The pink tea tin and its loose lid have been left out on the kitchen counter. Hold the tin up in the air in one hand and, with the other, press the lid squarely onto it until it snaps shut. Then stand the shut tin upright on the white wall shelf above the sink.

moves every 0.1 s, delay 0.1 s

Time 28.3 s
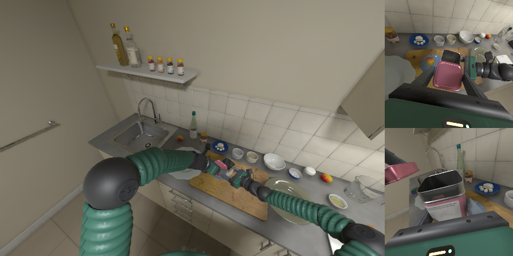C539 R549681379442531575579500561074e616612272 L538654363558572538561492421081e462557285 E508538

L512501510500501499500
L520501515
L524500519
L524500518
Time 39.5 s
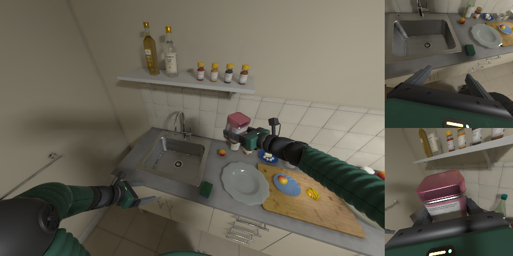C539 R546594374450530581585501552073e578551243 L444661332544577546573499432100e444547262 E508538

L500498499 B515568488
B515567488
B514565488
B514563488
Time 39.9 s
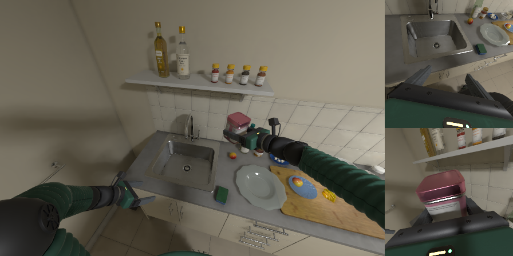C539 R546594374450530581585501552073e575551244 L444661332544577547573499432100e441547263 E508538

B513560489
B512558490
B512555490
B512553490
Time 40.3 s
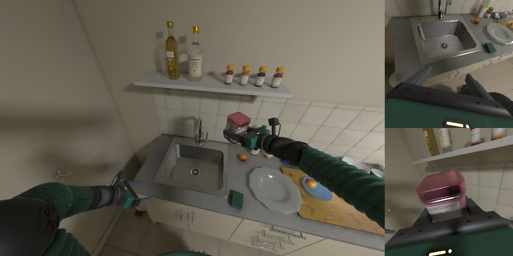C539 R546594374450530581585501552073e579551243 L444661332544577546573499432100e445547261 E508538

B511550491
B510546492
B509542492
B508539493
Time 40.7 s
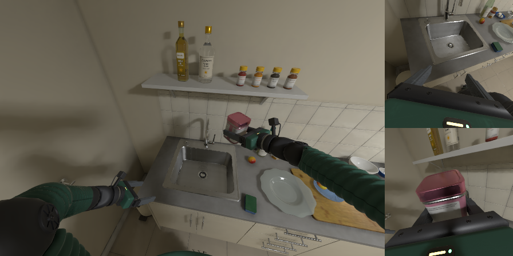C539 R546594374450530581585501552073e579551243 L444661332544577546573499432100e446547261 E508538

B507535493
B507531494
B506527495
B505523496
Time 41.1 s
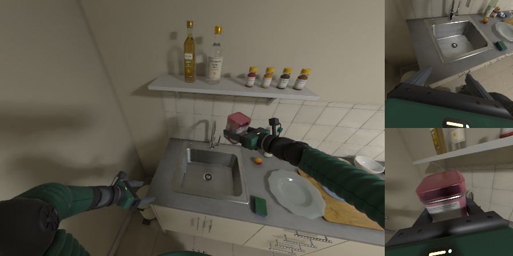C539 R546594374450530581585501552073e580551243 L445661332544577546573499432100e446547261 E508538

B504518497
B503514498
B502510498
B501505499
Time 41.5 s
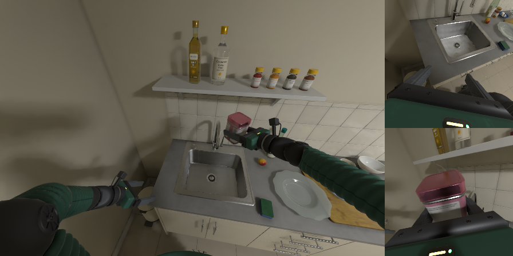C539 R546594373450530581585501552073e580551242 L445661332544577546573499432100e446547261 E508538

hold
hold
hold
R501495498 L501496499
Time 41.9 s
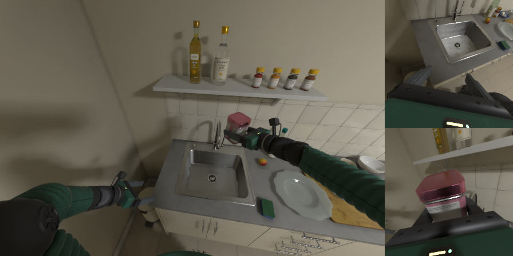C539 R546594373450530581585501552073e579551243 L445661332544577546573499432100e446547261 E508538

R499490498e500492501 L499491499e499492502
R498484498e501485501 L498484499e499485502
R499478498e501480501 L499479498e500480501
R499474498e497478500 L500475498e501479498
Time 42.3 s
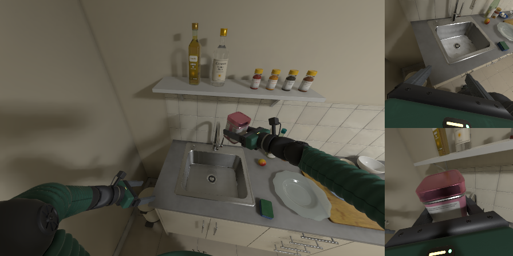C539 R546594374450530581585501552073e578551243 L444661332544577547573499432100e444547261 E508538

R500472498e496477500 L501472498e501478497
R500473498e498478500 L500473498e501478498
R500475498e501479500 L500476499e500479500
R500476498e501479500 L500478499e500479501
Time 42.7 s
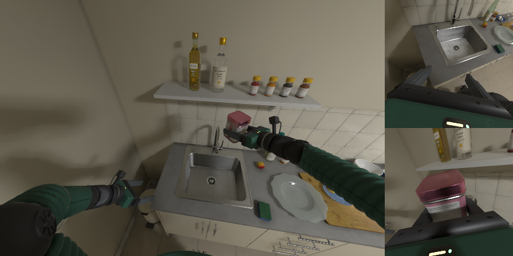C539 R546592374450530581585501552073e577551243 L444659332544577547573499432100e445547260 E508538

R500477498e501479500 L500478499e500479501
R500478498e502480501 L500479498e499479502
R500478498e502480501 L500478498e499479502
R500477498e501479501 L500478498e500479502
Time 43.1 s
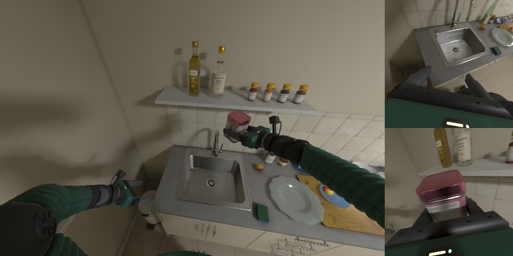C539 R546592374450530581585501552073e577550242 L444659332544577546573499432100e445546260 E508538

R500476498e499479501 L500476499e500479500
R500477498e500479500 L500477499e500479500
R500477498e501479501 L500478499e500479501
R500477498e501479501 L500478498e500479502
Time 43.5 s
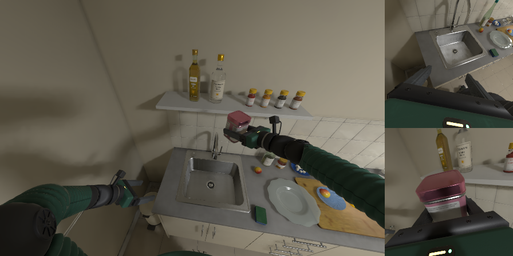C539 R546592374450530581585501552073e577550243 L444659332544577547573499432100e445546260 E508538

R500477498e501479501 L500478498e499479501
R500479498e502480501 L500480498e499479502
R500483497e505481501 L500483498e498481506
R500489497e505487501 L500489499e498486506
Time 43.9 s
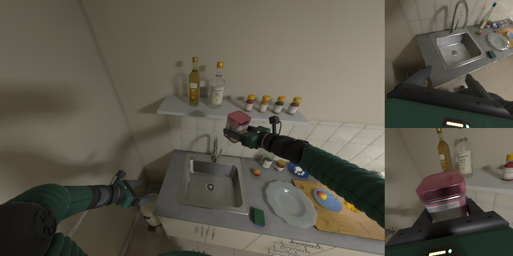C539 R546593374450530581585501552073e577551243 L444660332544577547573499432100e445547260 E508538

R500494498 L500495499
hold
hold
hold
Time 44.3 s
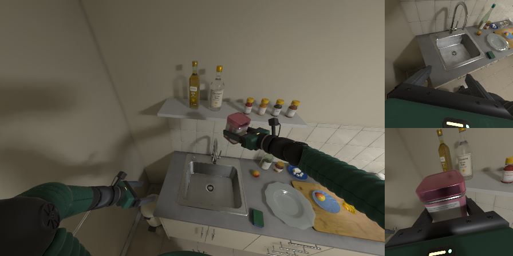C539 R546594374450530581585501552073e578551243 L444661332544577546573499432100e444548261 E508538

R501497502500502500500
R504497507500505500500
R507496516500509500500
R510495525500514500500
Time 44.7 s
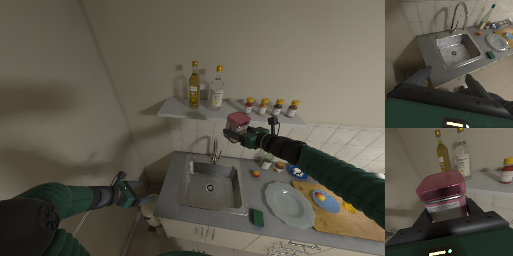C539 R546594376452530583587501550073e578551244 L444661332544577547573499432100e444547261 E508538

R512494531500517500500
R513494533500518500500e517512521
R514495533500519499500e534524528
R516494533500519500500e529526533
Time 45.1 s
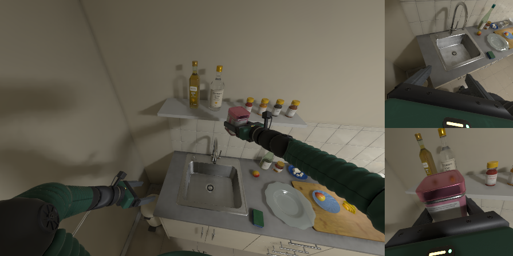C539 R551593388472530591596501529073e581554251 L444661332544577547573499432100e445547261 E508538

R517493532500519500500e509520536
R516493534501519500500
R514494538501518500500
R512495542501515500500
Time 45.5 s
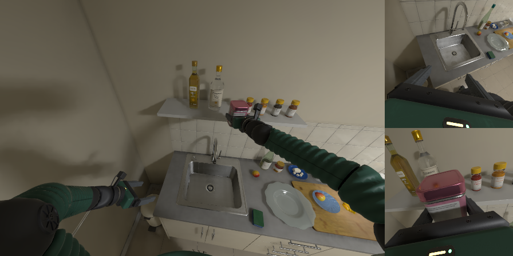C539 R558592403497531595600501502073e586562265 L444661332544577547573499432100e444547261 E508538

R510499543500510499500
R509502543500506499500
R508503542501503500500
R507504539
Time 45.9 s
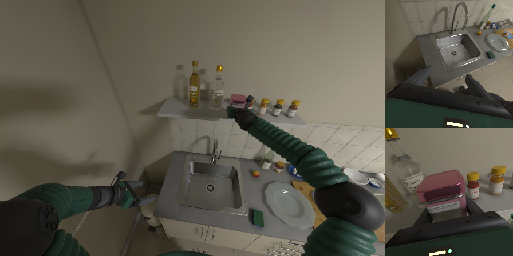C539 R563593422513532594599501486073e580573284 L444661332544577547573499432100e445547261 E508538

R506508528
R504511516
R502509505
R501506498
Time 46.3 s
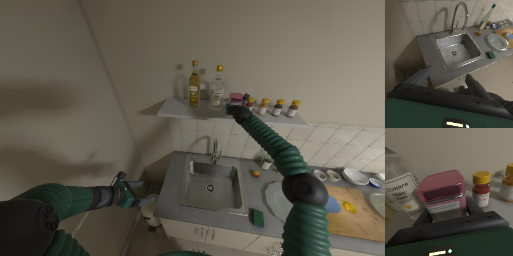C539 R565597435513532594599502485073e574584295 L444661331544577546573499432100e445547260 E508538

R501502496
hold
hold
hold
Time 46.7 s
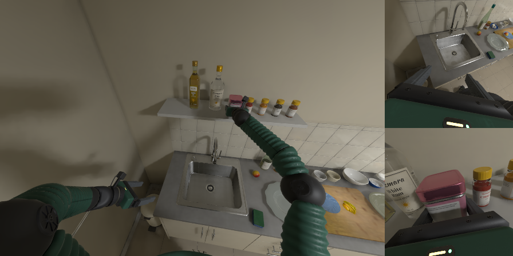C539 R565600436513531594599501485073e574585296 L444661331544577547573499432100e445547261 E508538

hold
R500499497
R500500497
R500501497
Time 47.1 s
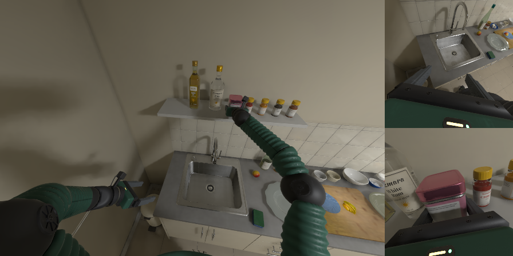C539 R565600436513531594599501486073e574585295 L444661331544577546573499432100e445547260 E508538

R500498497
hold
hold
hold
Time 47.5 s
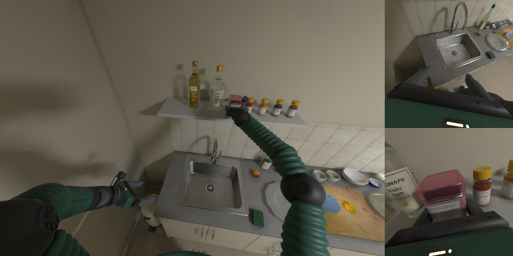C539 R565600436513531594599501485073e574585296 L444661331544577547573499432100e445547261 E508538

hold
hold
R500498499500500500517
hold
hold
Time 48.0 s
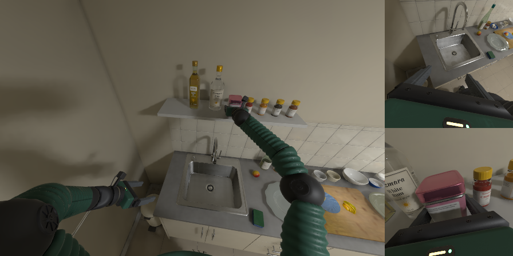C539 R565600436514531594599501485090e574585296 L444661331544577547573499432100e445547261 E508538

hold
R500498496
R500498490
R499497482
R497496472
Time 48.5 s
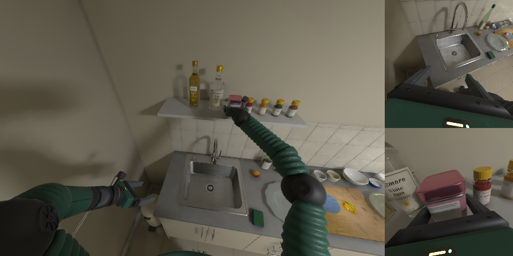C539 R565600435514531594599501485090e575584294 L444661331544577546573499432100e445547260 E508538

R496494463
R495494458500500500500
R494494454
R493493451
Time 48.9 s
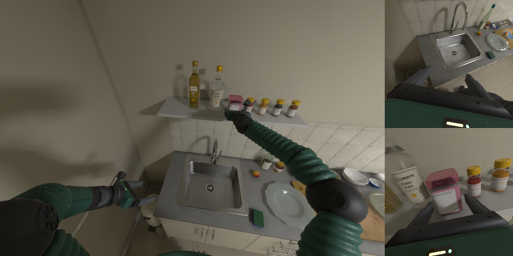C539 R563598424514531594599501485090e580573283 L444661331544577546573499432100e445547261 E508538

R493493450
R494493453
R495494461
R496495473
